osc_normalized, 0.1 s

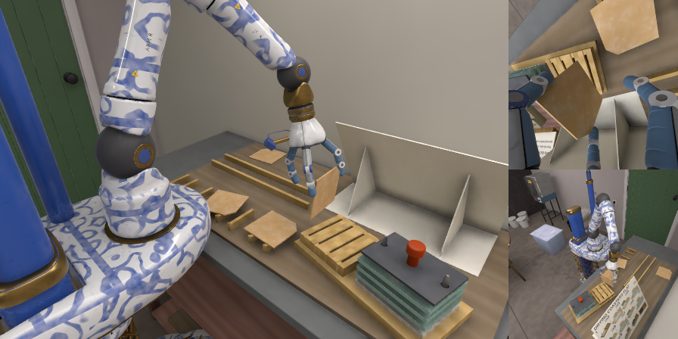R 406 -205 960, 0 -28 -96, 84 51 -15, 115, tips 0 -70 147, 49 29 148, -59 35 146. Base. Camera -169 -596 1360, 61 64 -47, 71 -71 -4

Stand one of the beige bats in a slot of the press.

[-0.014, -0.133, -0.011, -0.016, -0.028, -0.078, -0.40, 0.000, 0.000, 0.000, 0.000, 0.000, 0.000, 0.000, 0.000, 0.000, 0.000, 0.000, 0.000]
